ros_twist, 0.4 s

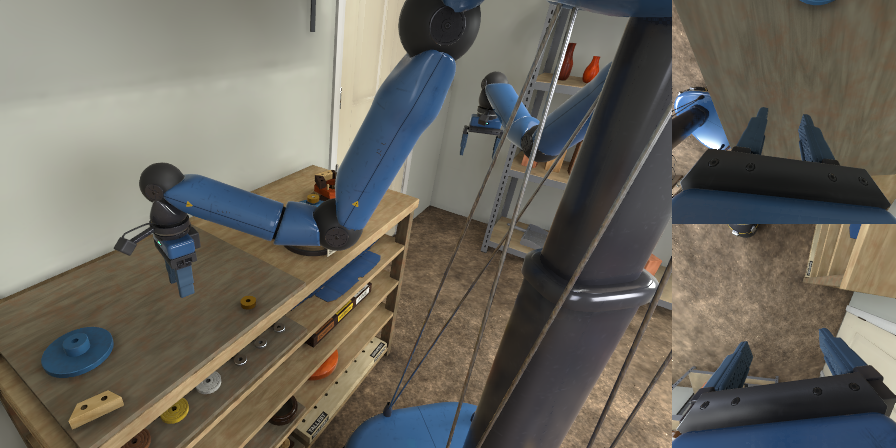R 636 -261 189, 0 0 -100, 46 89 0, 94. L 178 646 91, 1 0 -100, 88 47 1, 45. Base. Camera -510 489 613, 85 -20 -49, -20 -98 5

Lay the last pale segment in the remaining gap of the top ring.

right_twist: {linear: {x: 0.000, y: 0.000, z: 0.000}, angular: {x: 0.00, y: 0.00, z: 0.00}}
right_gripper: {position: 0.094}
left_twist: {linear: {x: -0.246, y: 0.123, z: -0.013}, angular: {x: 0.01, y: 0.00, z: -0.05}}
left_gripper: {position: 0.045}
cmd_vel: {linear: {x: 0.000, y: 0.000}, angular: {z: 0.000}}
